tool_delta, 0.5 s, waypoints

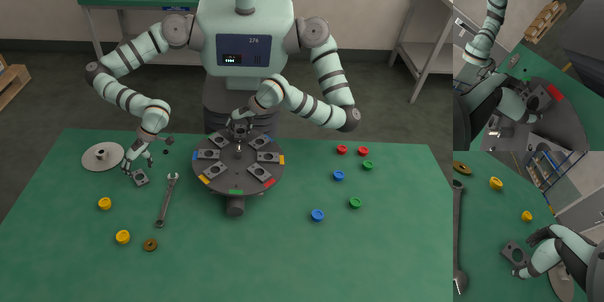R -287 776 701, 1 100 0, -83 0 -56, 55, tips 13 6 104, 18 73 105, 4 73 105. L 41 707 811, 0 100 0, 100 0 -8, 35, tips 13 -14 105, 17 -61 106, 4 -62 105. Base. Camera 822, 0 70 71, 100 1 0

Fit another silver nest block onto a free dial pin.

R495506511499500501501t500500500i500500500m500500500 L500500500500500500485t501479495i499514497m500508498 B500500500
